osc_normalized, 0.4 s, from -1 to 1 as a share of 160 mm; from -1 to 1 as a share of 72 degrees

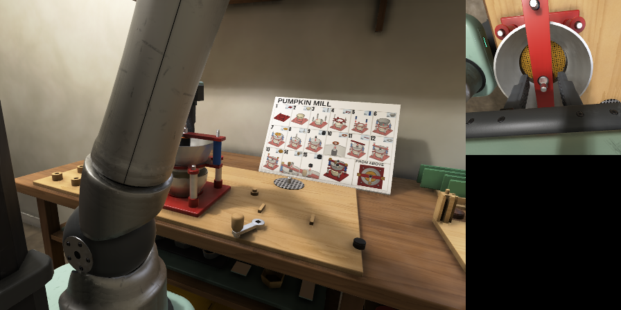R 361 90 997, 0 0 -100, 100 0 0, 42. Base. Camera -199 -274 1117, 89 37 -26, 39 -92 5

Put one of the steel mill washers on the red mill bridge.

[0.006, 0.015, 0.125, 0.000, 0.001, 0.015, 0.18, 0.000, 0.000, 0.000]
